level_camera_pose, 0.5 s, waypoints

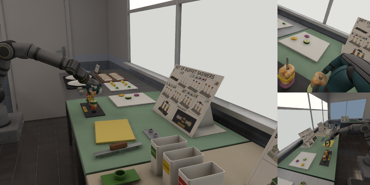R -257 348 1331, -14 90 41, 94 0 33, 15, tips 11 20 105, 13 58 106, 6 37 58. Base. Camera 473, 0 25 97, 100 1 0
R436587583486590541594500533015t500500500i500500500m500500500 B500500500

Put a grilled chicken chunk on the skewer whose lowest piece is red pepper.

R436595583486590541594500533017t500499500i500501500
